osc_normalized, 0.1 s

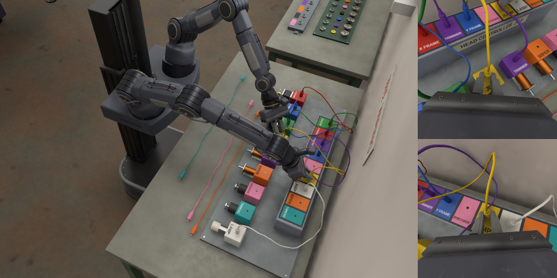R 791 -202 113, 59 27 -76, 41 -91 0, 14. L 633 -44 83, 53 -38 -76, -58 -81 0, 14. Base. Camera 762 -992 1262, -26 54 -80, 90 43 0

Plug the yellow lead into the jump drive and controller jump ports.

[0.000, 0.000, 0.000, 0.000, 0.000, 0.000, 0.50, 0.000, 0.000, 0.000, 0.000, 0.000, 0.000, 0.50, 0.000, 0.000, 0.000]
